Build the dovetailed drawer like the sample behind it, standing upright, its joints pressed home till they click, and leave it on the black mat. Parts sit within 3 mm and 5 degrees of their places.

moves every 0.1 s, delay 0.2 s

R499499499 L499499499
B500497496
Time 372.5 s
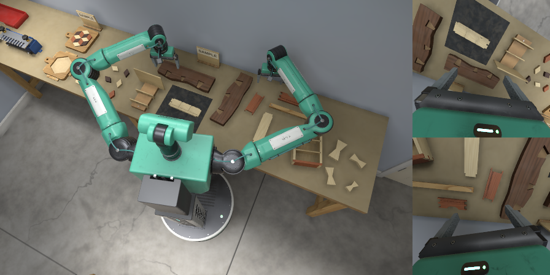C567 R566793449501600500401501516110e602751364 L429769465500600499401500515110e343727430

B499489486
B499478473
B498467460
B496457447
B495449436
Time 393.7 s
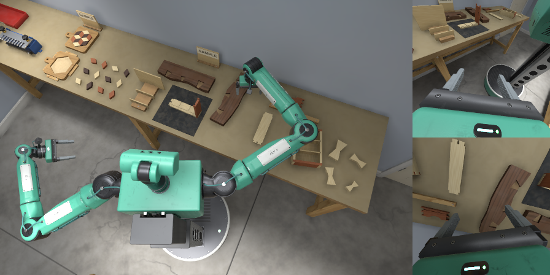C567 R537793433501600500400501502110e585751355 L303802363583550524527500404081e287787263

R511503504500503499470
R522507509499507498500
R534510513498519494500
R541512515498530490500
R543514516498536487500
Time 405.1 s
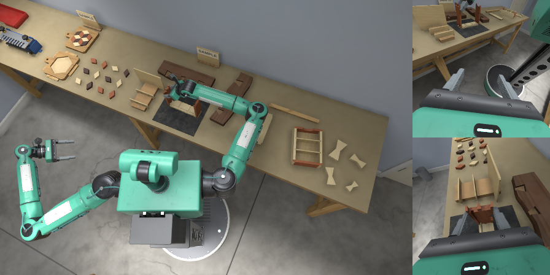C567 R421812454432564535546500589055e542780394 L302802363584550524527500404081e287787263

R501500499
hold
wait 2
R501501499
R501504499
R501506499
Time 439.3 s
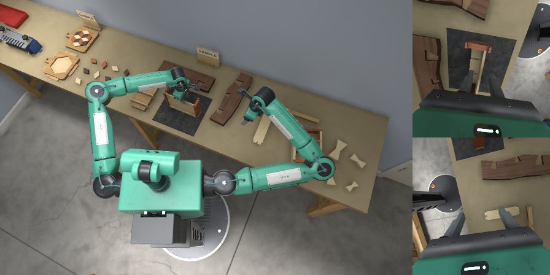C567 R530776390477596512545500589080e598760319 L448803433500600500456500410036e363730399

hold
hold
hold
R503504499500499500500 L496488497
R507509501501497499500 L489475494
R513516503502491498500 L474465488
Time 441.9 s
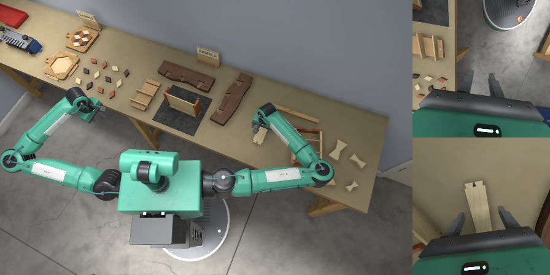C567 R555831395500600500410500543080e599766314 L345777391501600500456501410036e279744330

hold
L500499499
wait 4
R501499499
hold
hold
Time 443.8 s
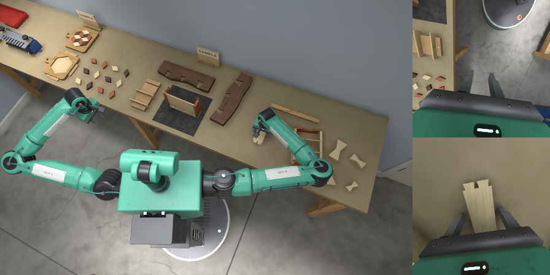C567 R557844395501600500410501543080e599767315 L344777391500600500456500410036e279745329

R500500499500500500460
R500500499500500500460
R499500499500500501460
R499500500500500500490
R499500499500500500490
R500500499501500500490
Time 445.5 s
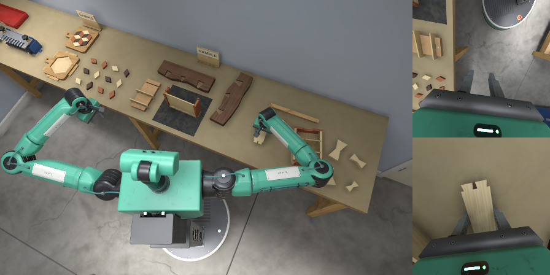C567 R557840395500600500410500543056e599767314 L344777391500600500456500410036e279745329

R460451508500515500500e495495532 Le500501501
R451457510499520499500
R447464511499521500500
R443472511500522500500
R440476512500523500500 L500499498
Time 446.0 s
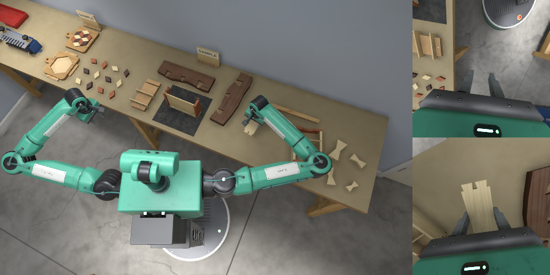C567 R542816399501600500421500562056e597764326 L344777391500600500456500410036e279746329

R438479512500523500500
R438481513500523500500e468488558
R438484513500523500500
R438486513501522500500
R438489512501522500500
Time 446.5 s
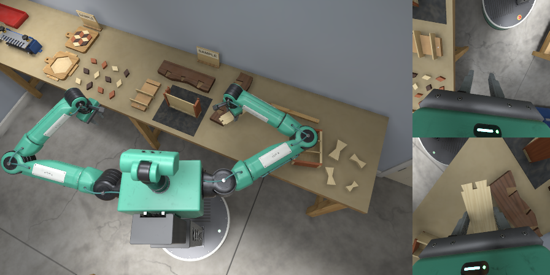C567 R511804407501600500452501588056e586761355 L344777391500600500456500410036e279746329

R438490513501522500500
R437492513500523500500e448488544
R437494513500523500500
R437495513501523500500
R437496513501522501500
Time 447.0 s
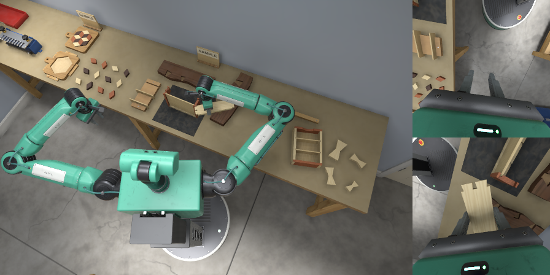C567 R479798416501600500490501599056e563755382 L343777391500600500456500410036e279746329

R437498513501522501500
R437500514501522500500
R439502514501520500500
R443504512501517501500
R457507509501511501500
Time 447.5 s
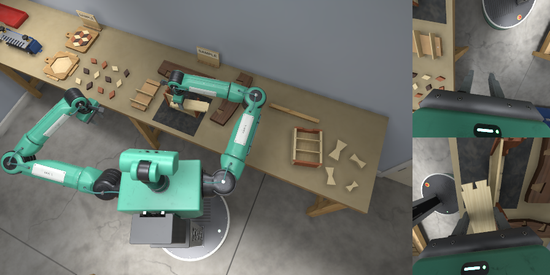C567 R445797424501600499529500596056e533751399 L343777391500600500456500410036e279746329

R473508506501505500500
R489505503
R498502501
hold
hold
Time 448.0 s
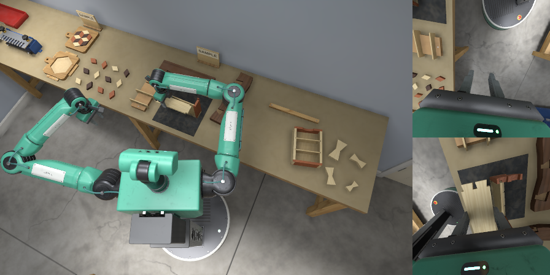C567 R425801430501600500545500589056e514752404 L343777391500600500456500410036e279745329

hold
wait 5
R502498499
hold
hold
hold
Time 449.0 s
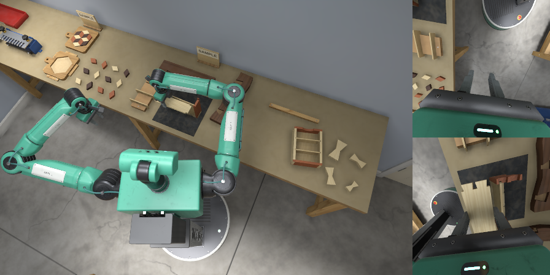C567 R425801430501600500545500589056e514752404 L343777391500600500456500410036e279746329

R505500505
R508502512
R513502520
R515502525500499500500
R516501526
R514502523
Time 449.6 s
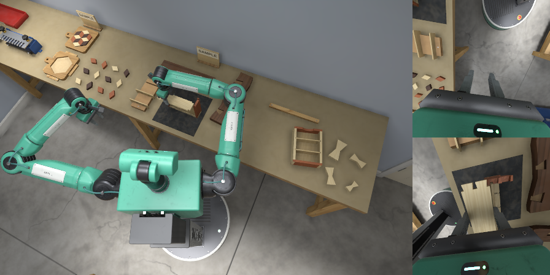C567 R429802436501600500545500589056e515753404 L343777391500600500456500410036e279746329

R511502518
R508502512
R505502505500501500500
R502502501500503500500
R501501499
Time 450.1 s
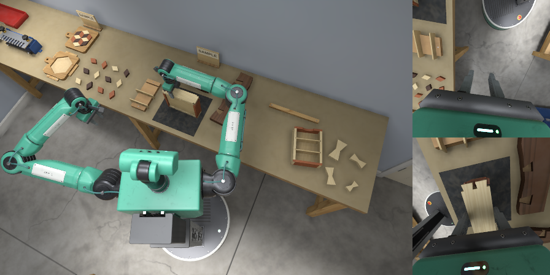C567 R435803446501600500545500590056e517754403 L343777391500600500456500410036e279746329

hold
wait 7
R500500498
R499502498
R500502499
R501502499
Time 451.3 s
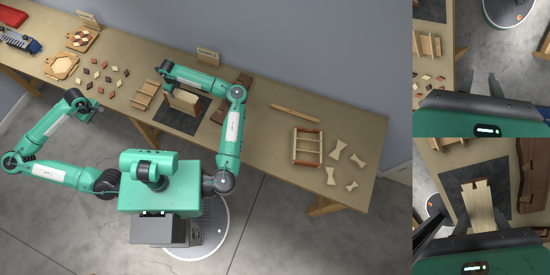C567 R435804446501600500547500588056e517755403 L343777391500600500456500410036e279746329

R501503499
R501504499
R501504499
R501504499
hold
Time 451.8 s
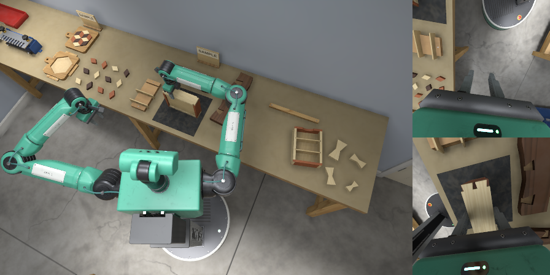C567 R434806446501600500547500588056e517756404 L343777391500600500456500410036e279746329

hold
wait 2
R501501499
R501503499
R501504499
R501502499
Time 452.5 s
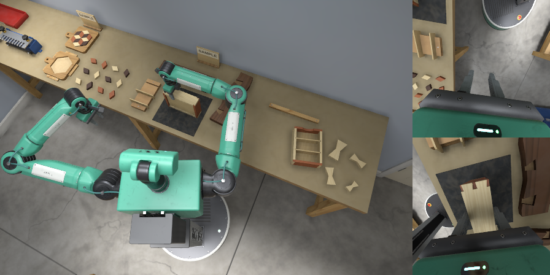C567 R435808446501600500547500588056e517757404 L343777391500600500456500410036e279746329

R501502499
R501503499
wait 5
R501501499
R501500499
R501499499
R501499499500501501524
hold
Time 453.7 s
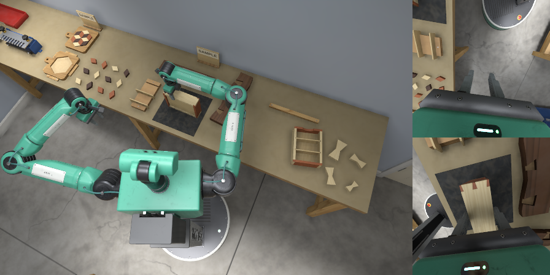C567 R435809446501600500547500588056e517757404 L343777391500600500456500410036e279746329

R501499498500500500500
hold
R501498499
R501493499e497493500
R501486499e499491499
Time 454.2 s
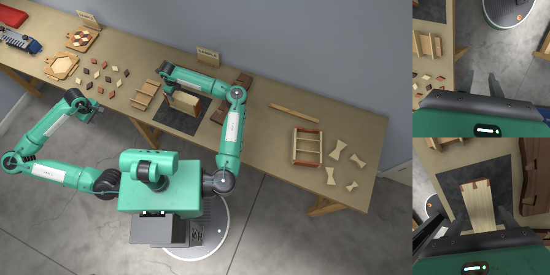C567 R435809446501600500547500588080e517757404 L343777391500600500456500410036e279746329

R501478499
R501474499
R500475499
R501481499
R501490499
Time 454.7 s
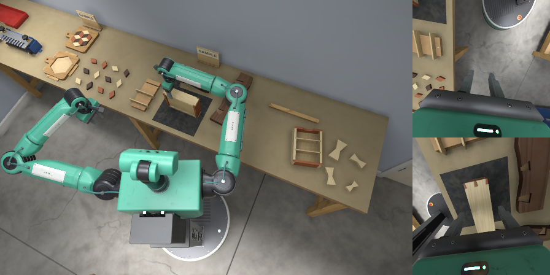C567 R435799446500600500547500588080e517752403 L343777391500600500456500410036e279746329

hold
hold
R510500495500500500460
R518502491500500501460
R522505490500500501460
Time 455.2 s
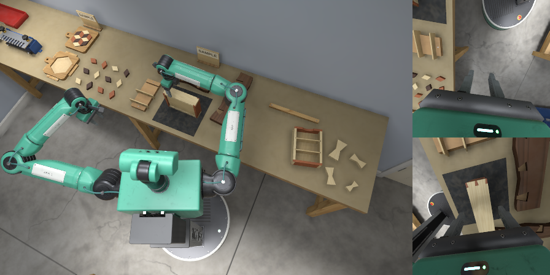C567 R435796446501600500547500588080e516750403 L343777391500600500456500410036e279746329

R520509491500500500460
R512513494500500500462
R505515497
R501515499
R501512500
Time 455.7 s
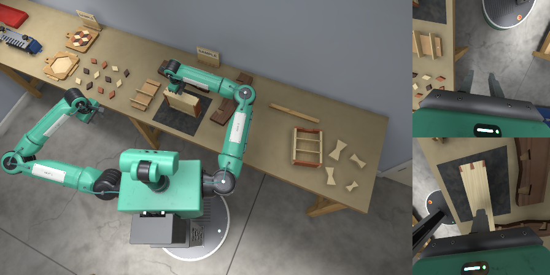C567 R443801442500600500547500588000e526752401 L343777391500600500456500410036e279746329

R501509499
R501507499
R501507499
R501510499
R501513499
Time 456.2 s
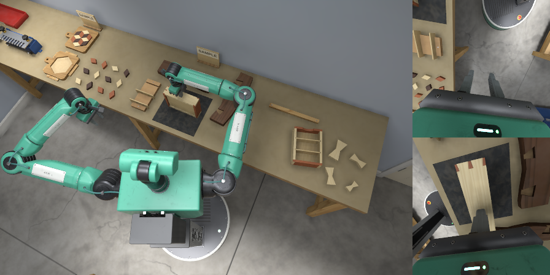C567 R443806442500600500547500588000e526755401 L343777391500600500456500410036e279746329

R501516499
R501518499
R501519499
hold
hold
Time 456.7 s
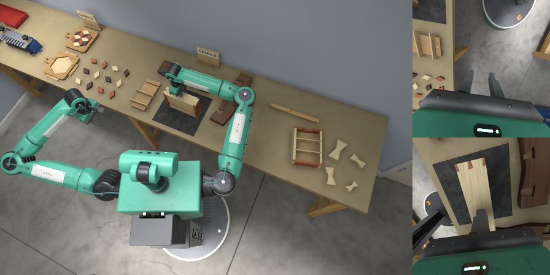C567 R443806442500600501547499588000e526756401 L343777391500600500456500410036e279745329

hold
R501508499
R501496499500500500540
R501485499500500500540
R499474499500500501540
R493475500500500500540
R487482504500500500530
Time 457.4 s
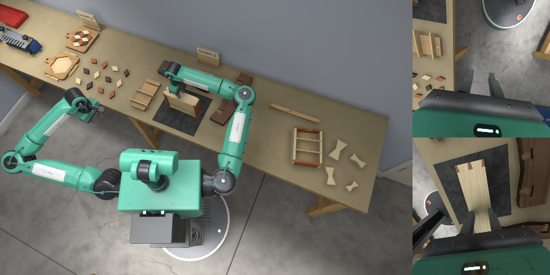C567 R443803442500600500547500588043e526755401 L343778392500600500456500410036e279746329

R485491506
R487499506
R490510504
R493518502
R497523501
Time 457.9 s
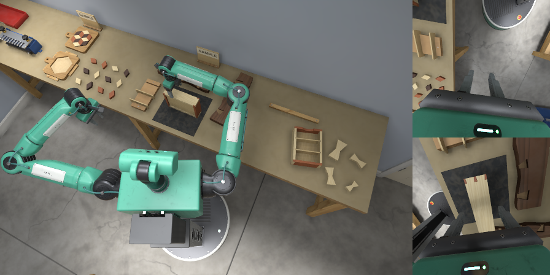C567 R436797445500600499547500588080e519751402 L343777391500600500456500410036e279746329

R500524500
R501518499
R501511499
hold
hold
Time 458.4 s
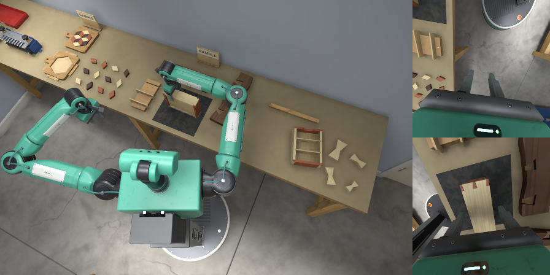C567 R435808446500600499547500588080e517756403 L343777391500600500456500410036e279746329

R501499499
R501499499500500500460
R502499499500500500460
R501499499500500500460
R501499499501500500460
R501499499500500500490
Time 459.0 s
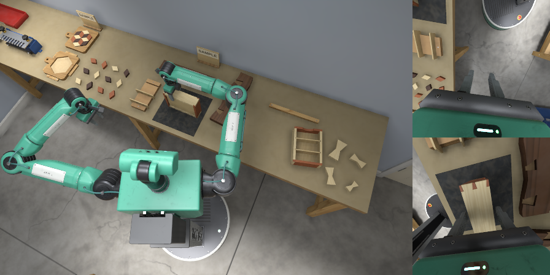C567 R435809446500600499547500588057e517757404 L343777391500600500456500410036e279746329

R501499499500500500490
R501499499500500500490
hold
hold
hold
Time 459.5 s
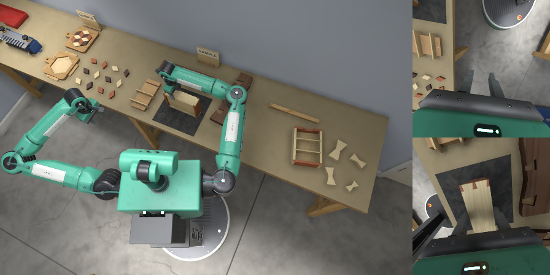C567 R435809446500600500547500588056e517757404 L343777391500600500456500410036e279746329

hold
R501498499
R501496499
R501495499
R501495499
hold
R501496499
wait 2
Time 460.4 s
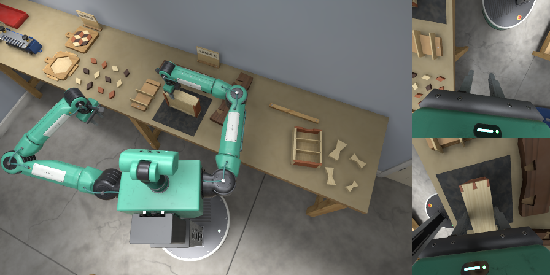C567 R435808446500600500547500588056e517757403 L343777391500600500456500410036e279746329

hold
R501501498
R501503498
R502503499
R502502499500500500524
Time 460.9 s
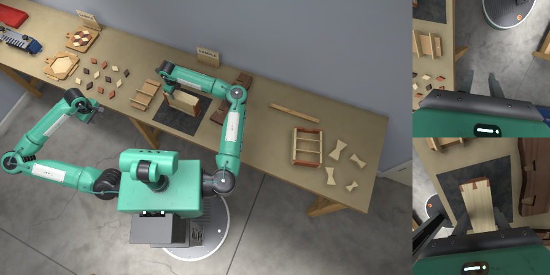C567 R434808446500600500547500588056e517757403 L343777391500600500456500410036e279746329

hold
hold
hold
R501498499
R501493499
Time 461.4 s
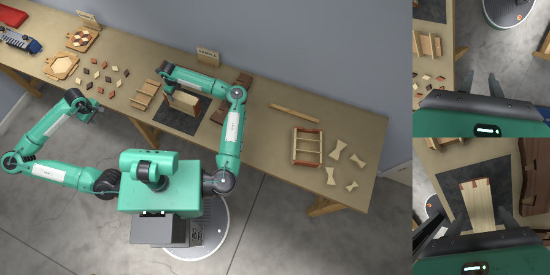C567 R435809446500600500547500588080e517757404 L343777391500600500456500410036e279746329

R501486499
R501478499
R501473499
R501476498
R500482499
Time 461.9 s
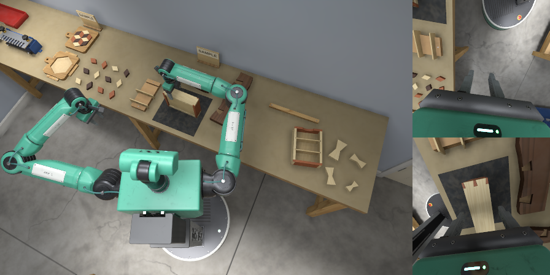C567 R435802446500600500547500588080e517754403 L343777391500600500456500410036e279746329

R501490499
hold
hold
hold
R508498501498502504460
R515497504494504509500
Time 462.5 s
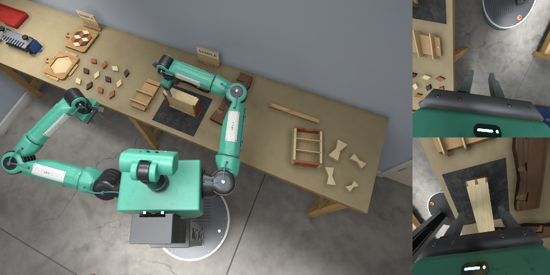C567 R435796446500600500547500588080e516751403 L343777391500600500456500410036e279746329

R520498505488508518500
R519499504482512526500
R519500504478514530500
R519501505475514531500
R519502505473513530500
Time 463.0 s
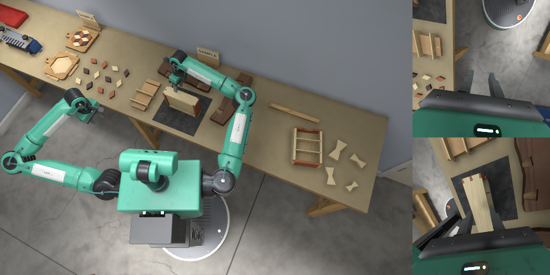C567 R441795448476596486553524581040e528759401 L343777391500600500456500410036e279746329

R519503504472512530500
R518505504471510528500
R517508504470508528500
R514510504470506527500
R512513503470504525500
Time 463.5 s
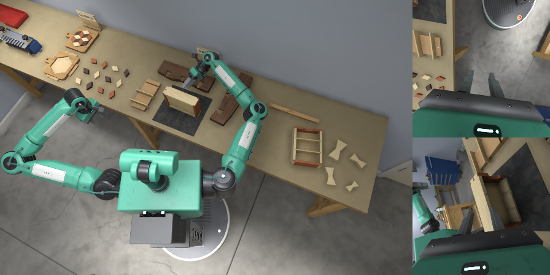C567 R451797450426556461538581544040e541782394 L343777391500600500456500410036e279746329

R508514501476502520500
R504514500484501514500
R501509499492500507500
R500503498
hold
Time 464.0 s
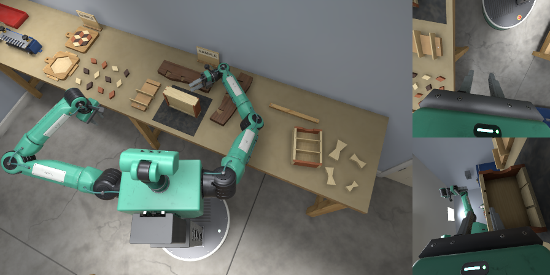C567 R456804452411503454502600502040e538802390 L343777391500600500456500410036e279746329

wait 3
R501499499
hold
hold
R494500494e500499500
R486501490
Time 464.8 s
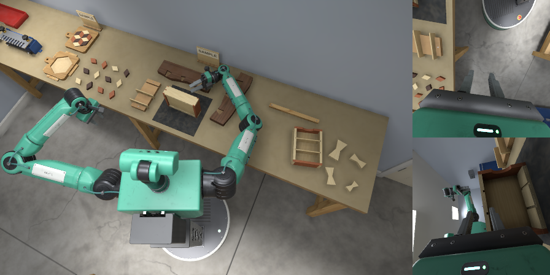C567 R456805452412500453500600500040e537803390 L343777391500600500456500410036e279746329

R478503484
R473504481500499500500
R473504481
R477503484
R484502489
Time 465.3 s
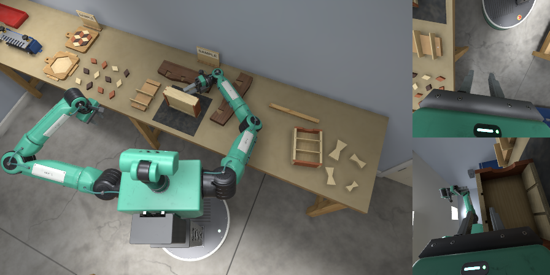C567 R446807446412500453500600500040e537805389 L343777391500600500456500410036e279746329

R490501493
R496500496
hold
hold
R501499499500500500460
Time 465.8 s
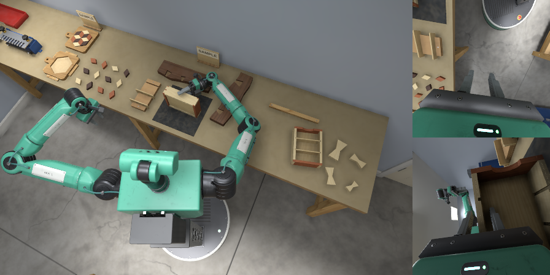C567 R439808442412500453500600500040e535808388 L343777391500600500456500410036e279746329

hold
hold
hold
R501499499
hold
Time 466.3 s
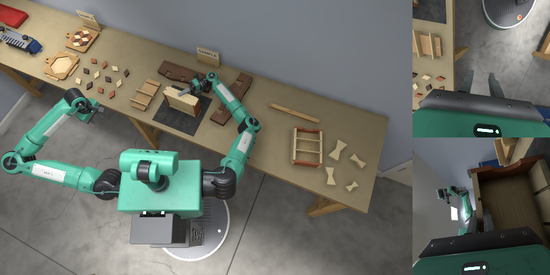C567 R439808442412500453500600500012e535808388 L343777391500600500456500410036e279746329

hold
R501493498501500499500
R500487497504500498500
R497484492512500495500
R494487486520500491500
R493491482526500489500
R493495482528500488500
R494501483527500488500
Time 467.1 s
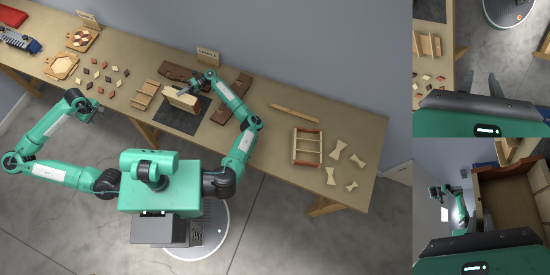C567 R437804439412515454509598515012e539802389 L343777391500600500456500410036e279746329

R494505485527499488500
R494511485527499487500
R495515487528500487500
R496522487527500488500
R496527489527499488500
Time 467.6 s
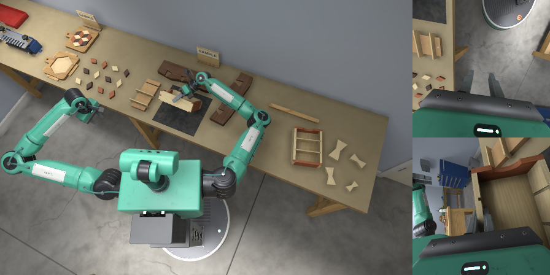C567 R433805432421554471530575559012e547791390 L343777391500600500456500410036e279746329

R497531491527499488500
R497533493527500488500
R499533494524500489500
R499531495522499490500
R500524497518499492500
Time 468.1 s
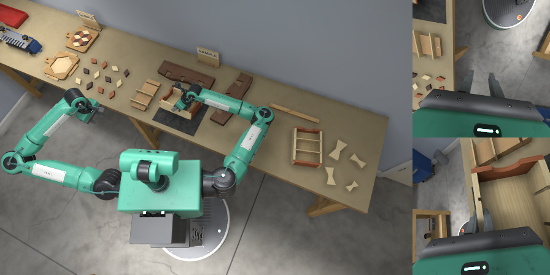C567 R430820427437578504543531585012e550784390 L343777391500600500456500410036e279746329

R500517498513500494500e494500503
R501508499508500496500
R501502500
R502499500501500500500
hold
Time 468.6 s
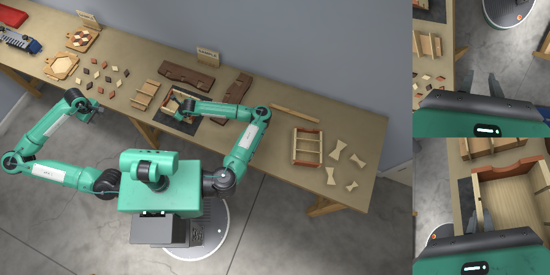C567 R429832426448582525545501589012e548784391 L343777391500600500456500410036e279746329

R502498499501500500500
hold
hold
R501501499502500499500
R501504499
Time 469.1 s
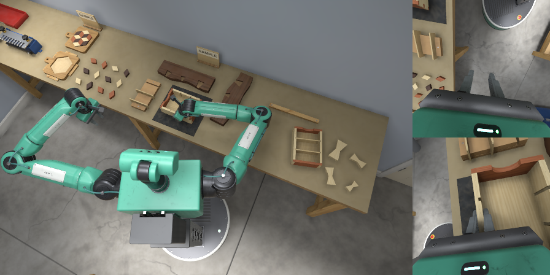C567 R429832427448582525545501589012e548785391 L343777391500600500456500410036e279746329

R501507499502500499500
R501508499
R501507499
R501505499
R501503500
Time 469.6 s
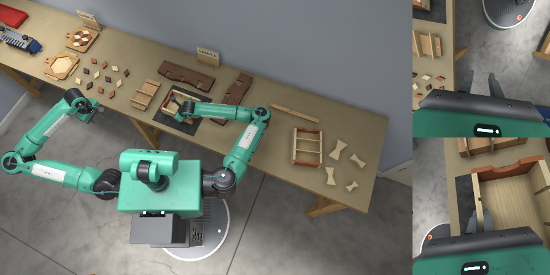C567 R429836427449582526545499589012e547786391 L343777391500600500456500410036e279746329

R501501499
R501500499
R501500499501500499500
hold
hold
R501500499500500500529
